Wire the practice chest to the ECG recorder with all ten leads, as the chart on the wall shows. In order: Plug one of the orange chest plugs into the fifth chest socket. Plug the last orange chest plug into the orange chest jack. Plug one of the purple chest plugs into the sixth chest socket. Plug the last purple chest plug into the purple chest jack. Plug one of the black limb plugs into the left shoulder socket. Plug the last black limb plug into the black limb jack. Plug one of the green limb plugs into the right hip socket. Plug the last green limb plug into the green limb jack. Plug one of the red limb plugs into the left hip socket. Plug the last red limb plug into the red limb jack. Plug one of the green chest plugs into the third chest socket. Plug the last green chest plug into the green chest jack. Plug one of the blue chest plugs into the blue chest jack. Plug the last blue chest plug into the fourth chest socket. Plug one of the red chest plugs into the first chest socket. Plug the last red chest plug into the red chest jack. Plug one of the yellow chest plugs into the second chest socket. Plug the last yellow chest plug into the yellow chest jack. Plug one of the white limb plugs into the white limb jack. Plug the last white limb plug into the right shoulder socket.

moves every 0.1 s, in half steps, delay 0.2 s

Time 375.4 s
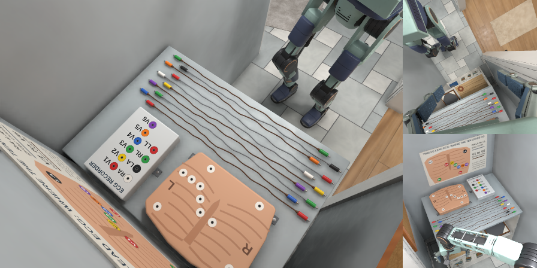C568 R624631363500600501561501421138e625537447

hold
R489502502
R472504505
R452506510
R436508514
R424512515
R418514516
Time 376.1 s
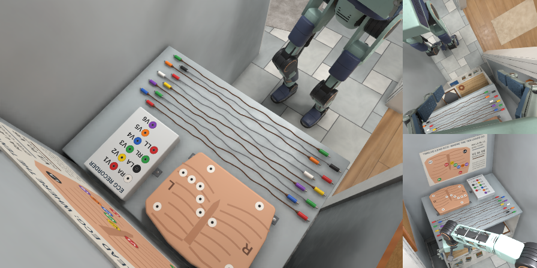C568 R616632365500600501561501421138e625536448

R415514517
R411512519499500502500
R414512518
R414512518
R419512515
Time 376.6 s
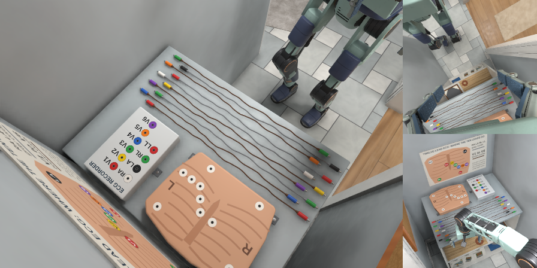C568 R594635370500600500561500421138e621537448

R429510514
R448508512
R463504508
R478502504
R492502502
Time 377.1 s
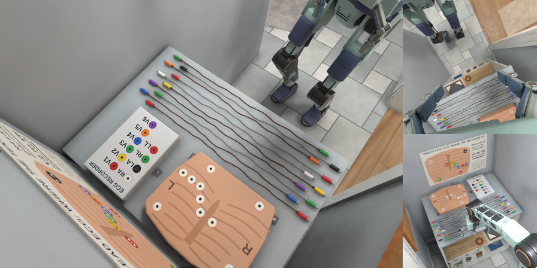C568 R576638374500600500561500421138e616538446

hold
hold
hold
B504500502
B513499508
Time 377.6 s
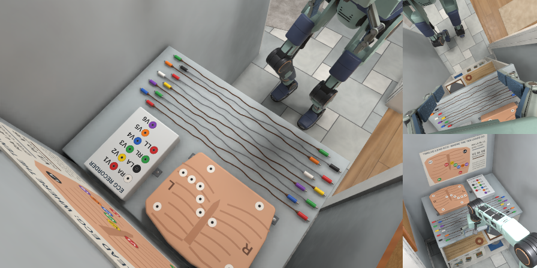C568 R574638374500600500561500421138e615538445

R498500499 B526498516
B539497523
B549497528
B556497533
B561497536
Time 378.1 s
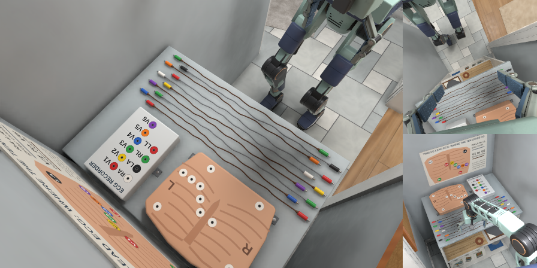C568 R569638366500600500564500423138e608538439

B563497538
B562497537
B556497534
B549497529
B539498523
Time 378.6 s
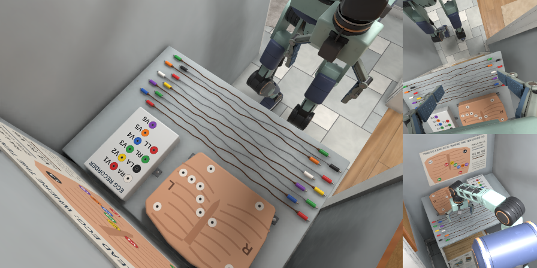C568 R556638335500600500575501434138e586538416

B528498517
B516499510
hold
hold
hold
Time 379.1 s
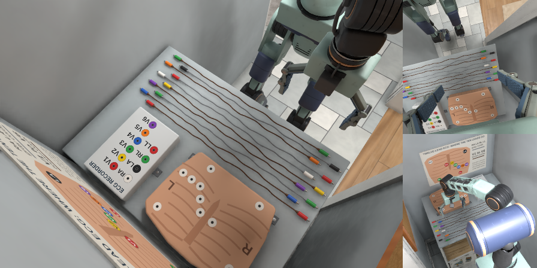C568 R552639321500600501579500439138e574538401

hold
hold
hold
R503514500500508494460
R504530499501516489460
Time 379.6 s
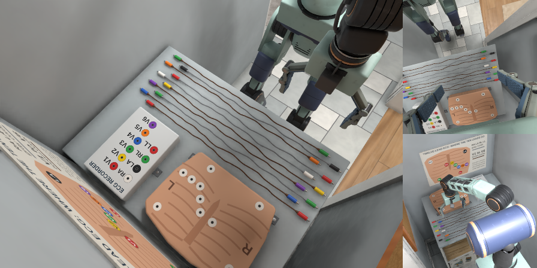C568 R553638322500600500579500439138e575538401

R504536499501524483460
R504536499503528479460
R504534499503530479460
R504534499503528479460
R504534499500528479460
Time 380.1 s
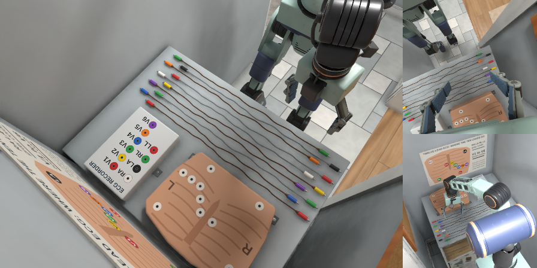C568 R554646321514599501565492425101e571540397

R503534500500528479460
R503534500503530479460
R504536499503530479468
R504536499502530477500
R503536500500530479500
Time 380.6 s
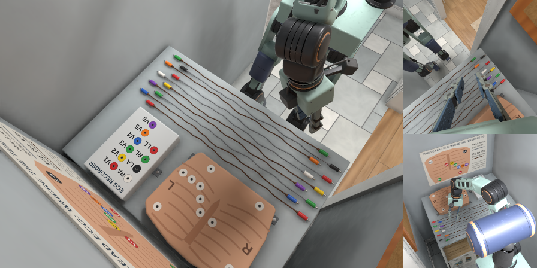C568 R555655321531595497543484411035e565543391

R504536502502530480500
R503534500502528480500
R503536500503528479500
R501536502503528479500
R503536500500530479500
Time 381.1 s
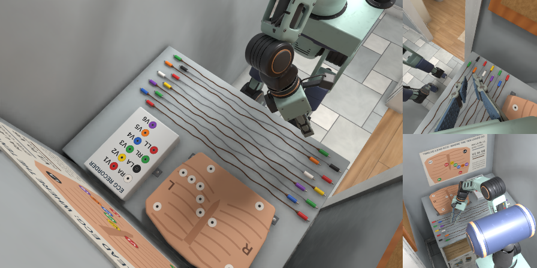C568 R556665321548587487509480403018e557547387

R503536500500530479500
R503536500503530479500
R502536499502530480500
R503538500502530480500
R501536502502528480500
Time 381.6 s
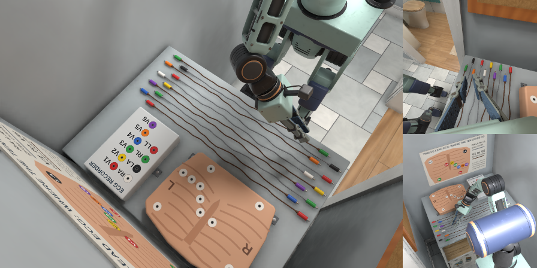C568 R557675321559576473478483404018e548552384

R501538502503528479500
R502536499502530477500
R503536500502530477500
R501538502502528480500
R502536499503524485500
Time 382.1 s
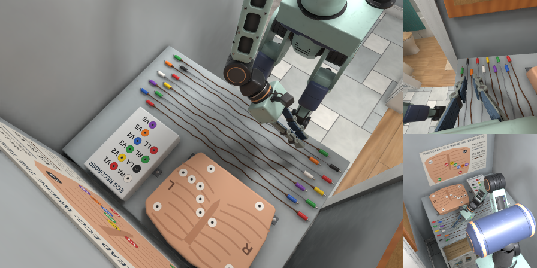C568 R558686321564564457450493414018e536560382

R503530497501518489500
R502518499500508494500
hold
hold
hold
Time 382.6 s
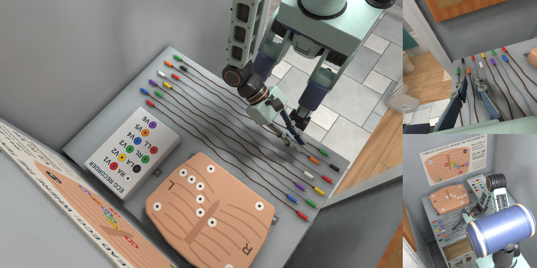C568 R558693320564557448437500423018e526569381

R517504489
R533508474
R541512468
R536516472
R529520478
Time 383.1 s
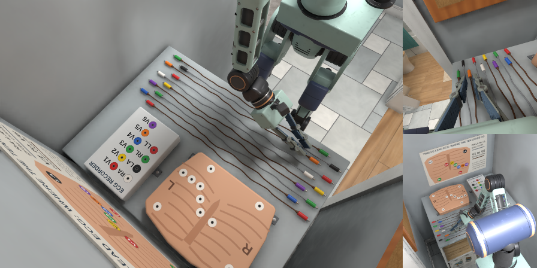C568 R562694318564557448437500422018e527570379

R520522483
R512520490
R506516495
hold
hold
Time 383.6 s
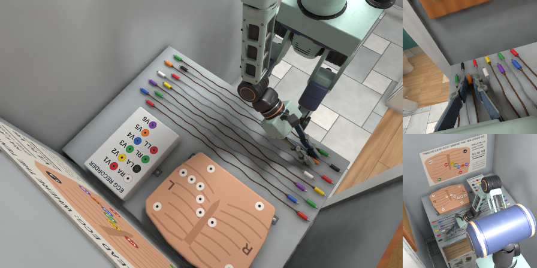C568 R569699312564557448437500422018e527575374

hold
R502510499501500502483
hold
hold
hold
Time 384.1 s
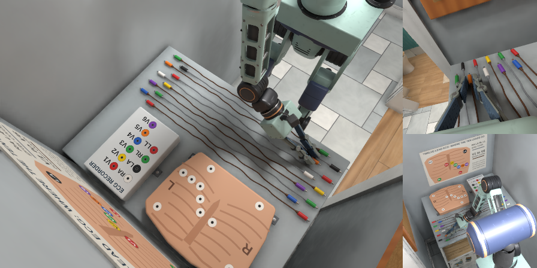C568 R569699312564557449437501422013e527575374

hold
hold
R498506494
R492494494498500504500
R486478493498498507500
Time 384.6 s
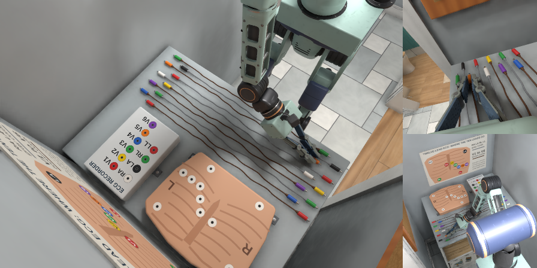C568 R569699313565557449437501422011e527575374

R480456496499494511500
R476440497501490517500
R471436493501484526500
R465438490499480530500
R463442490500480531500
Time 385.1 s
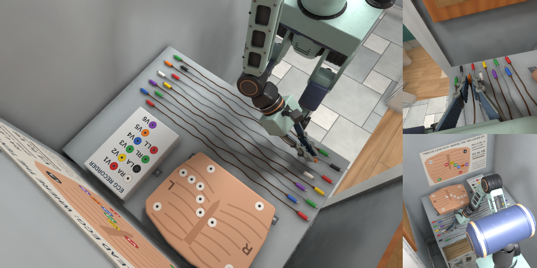C568 R564689311560564452442494419011e533566377

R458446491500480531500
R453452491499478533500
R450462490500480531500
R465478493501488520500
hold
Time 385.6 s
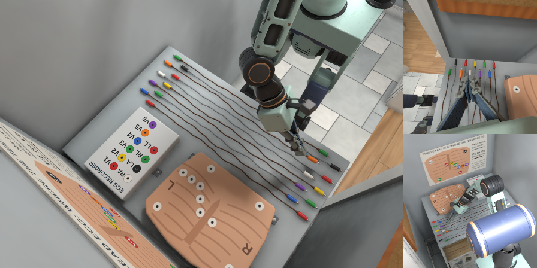C568 R552674309547580463464479409000e549552383

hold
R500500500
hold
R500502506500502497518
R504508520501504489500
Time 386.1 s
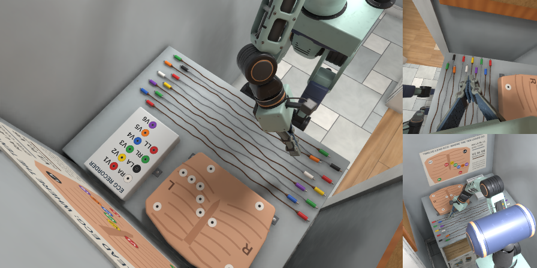C568 R549672308543583465468477408000e552550384

R507514536502508480500
R508520543502510475500
R509528545502510472500
R510534539501512470500
R510540533499512472500
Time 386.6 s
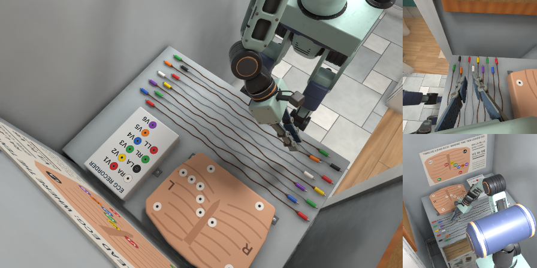C568 R551676316553576463459484410018e547552385

R508546525501512473500
R506548516502510475500
R502544509502508477500
R500530503501506483500
R500514500
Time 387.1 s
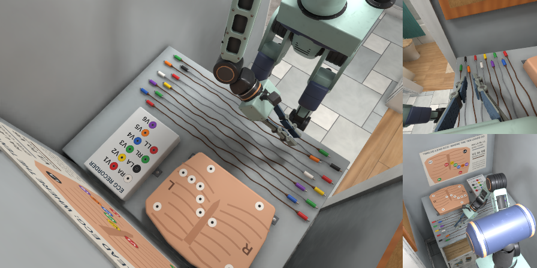C568 R553687323567561457447497415018e531563383

hold
hold
R517504489
R536510477
R543516474
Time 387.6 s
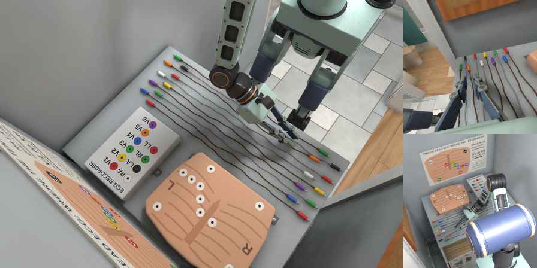C568 R553690323569557455446500416018e526569381

R542516472
R539518475
R537520476
R530520480
R522522486
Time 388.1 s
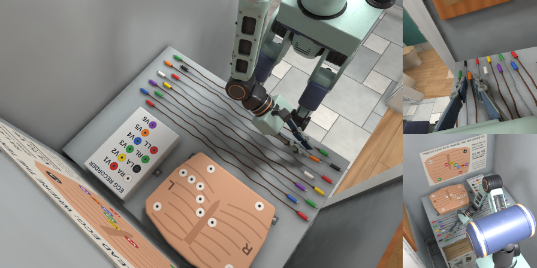C568 R565695316569557456446500416018e528572376

R513518491
R506516495
hold
R500508500501500502500
hold
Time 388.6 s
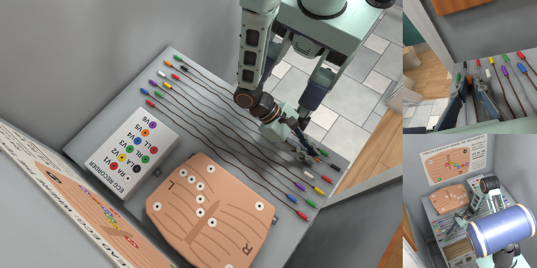C568 R569699313569557456446500416018e527576372

hold
hold
R499506498500500503482
hold
hold
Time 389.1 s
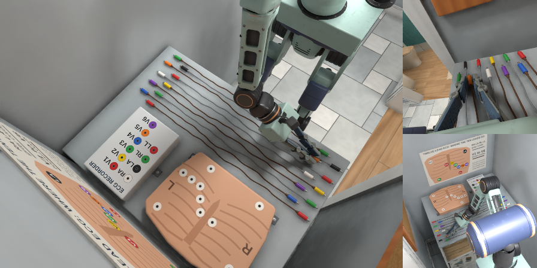C568 R569699313569557456446500416018e527576372

hold
hold
hold
hold
R492492497500500503500
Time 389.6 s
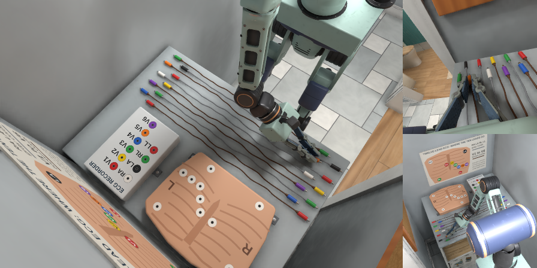C568 R569699313569557456447500415011e528576372

R485476495500498506500
R479454494499494511500
R475440495499490517500
R472438495499486524500
R467438492499482530500
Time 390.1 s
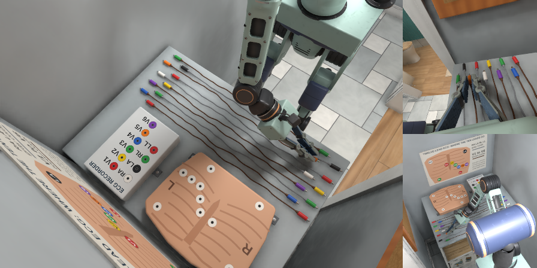C568 R566692312567561458449496414010e531570374

R463442490498480531500
R460448490498480531500
R454454489498482531500
R448462489499482533500
R443470488499480533500
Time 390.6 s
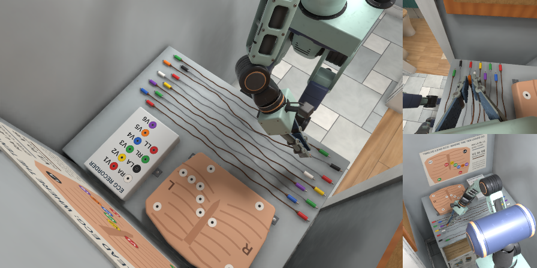C568 R556676310554578467467483407010e546555380

R440480488498480531500
R438490489498482531500
R438496489499482533500
R438498489499482533500
R437500488499482533500
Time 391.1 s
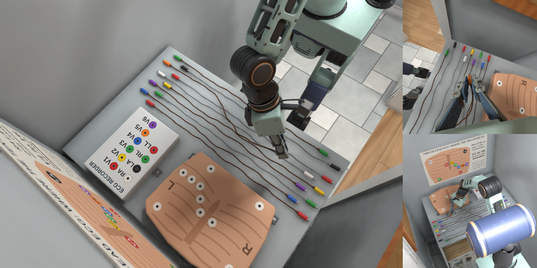C568 R539670307534590473491475404010e553551382

R438502489498482531500
R437502491496482532500
R438500492496482532500
R437500491497482534500
R437502491499482533500
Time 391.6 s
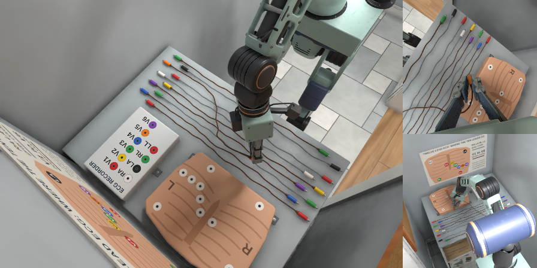C568 R522670305510596475516474405010e556551380

R438502489499482533500
R437502491499482533500
R435502492496482532500
R435502492496482532500
R438504492498482531500
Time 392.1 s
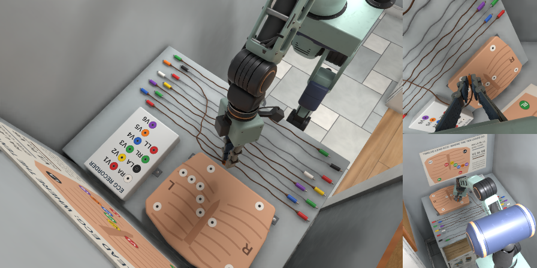C568 R507671302488596474538480410010e557552377

R437512491499482533500
R440520491499484533500
R453526491498484531500
R468530493498486525500
R480528496497490518500
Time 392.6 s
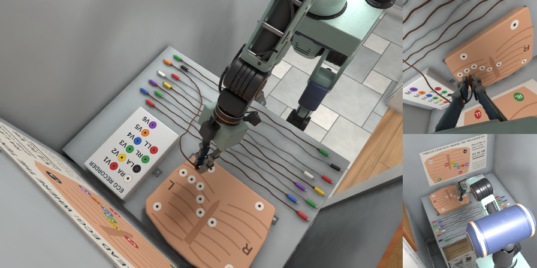C568 R488674299464587467558494419010e557555373

R489522496499494511500
hold
R500502500
hold
hold
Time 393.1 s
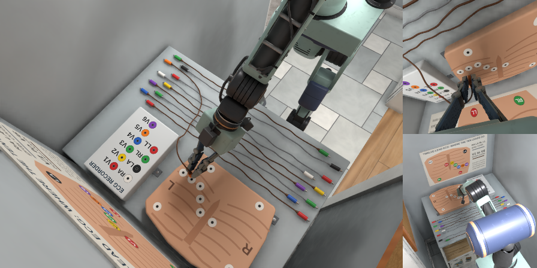C568 R484679298456582464564500423010e559559367

hold
R500510497
R502518493
R500522494
R502522499
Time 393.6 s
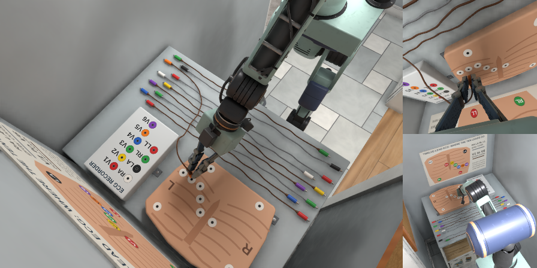C568 R484681298456582464564500423010e559560367

R501518502
R501514502
R500512500
R501514502
R504518502
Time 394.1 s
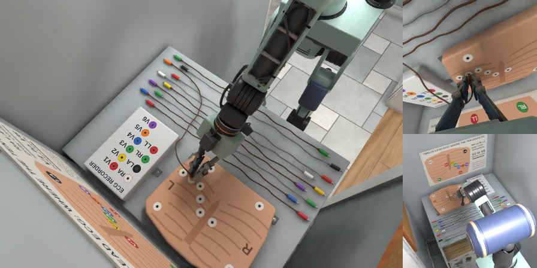C568 R484685297456582463564500423010e558563364

R506522500
R506524500
R504526502
hold
hold
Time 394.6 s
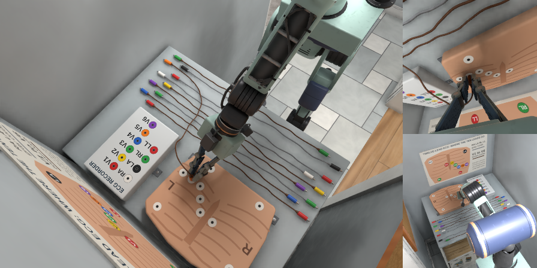C568 R484687298455581463564500423011e558564362

R504512502
R503506500
R503502500
R503498500
R503496500
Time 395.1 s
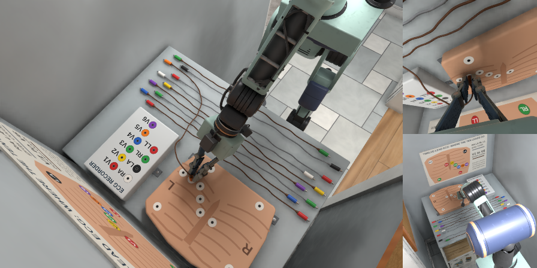C568 R484688298455582463564500423010e558564362

hold
hold
R503496500499500498510
R503496500499500498507
hold
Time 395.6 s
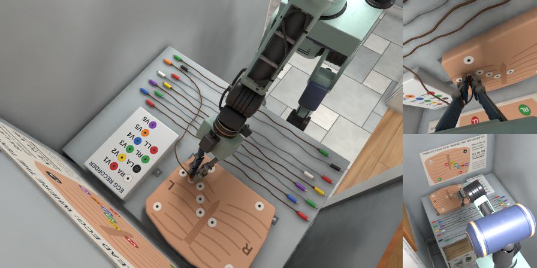C568 R484688298456582464564500423011e557564363

hold
R503494503
R509482508
R519466516501498502500
R527450522
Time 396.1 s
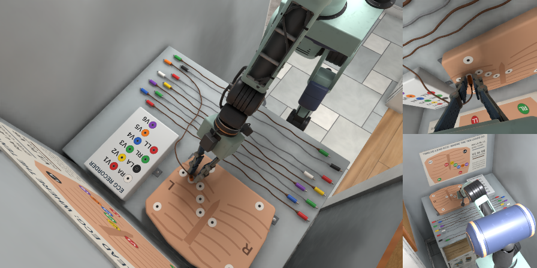C568 R485686298457582463564500423018e557563364

R530440527507496499500
R530438529514492498500
R527442535521486497500
R522446544527480498500
R510454555530478498500
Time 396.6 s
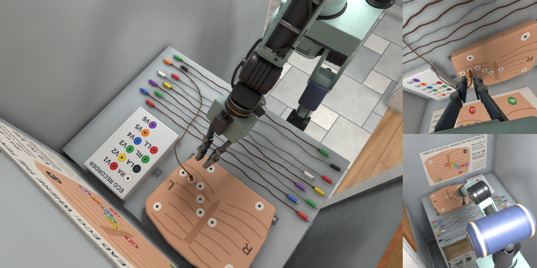C568 R492672305459585467568505427018e565553373

R501466562533476498500
R493478569534478497500
R486490570534478497500
R482496571534476497500
R480500569531478497500
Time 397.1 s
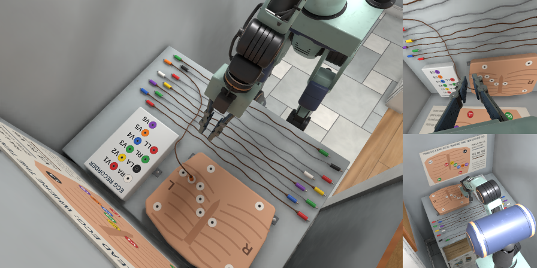C568 R494662321465593485582522447018e565546385

R480500569533478498500
R480502569533478498500
R482502568533478498500
R480502569533478498500
R482502571533478498500
